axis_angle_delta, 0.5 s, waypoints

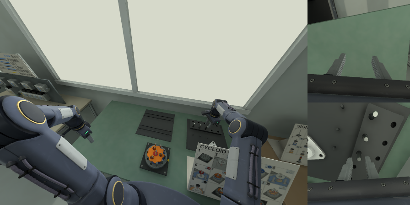R 662 -274 81, 0 1 -100, 92 39 0, 28. L 278 500 182, 0 0 -100, 26 97 0, 60. Base. Camera 55 22 762, 73 19 -65, 25 -97 0

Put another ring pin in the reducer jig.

right position: 0.1 0.0 -1.9; rotation: -0.71 0.01 0.71 0.2
left position: 0.0 0.0 0.0
base: 0.0 0.0 0.0
